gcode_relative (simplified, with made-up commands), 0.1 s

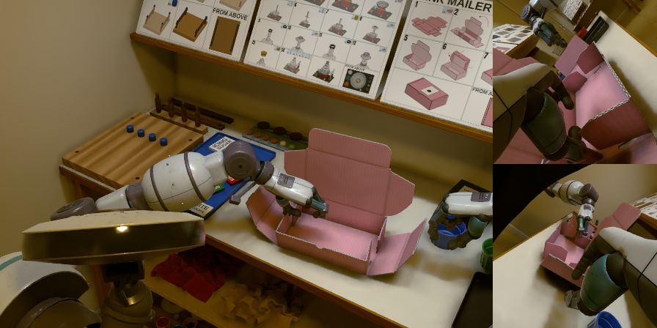R 854 -337 954, -2 26 -97, -9 96 26, 11, tips 22 35 152, 23 79 153, 9 54 91. L 834 6 883, 41 -24 -88, -11 94 -31, 20, tips 24 -28 131, 26 -84 135, 8 -54 92. Base. Camera -223 -468 1852, 69 44 -57, 54 -84 0

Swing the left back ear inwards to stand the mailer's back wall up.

T1 G91 G1 X-0.2 Y0.8 Z-14.9 A1.0 B0.2 C0.3 S19.4
T2 G91 G1 X0.0 Y0.0 Z0.0 A0.0 B0.0 C0.0 S27.8
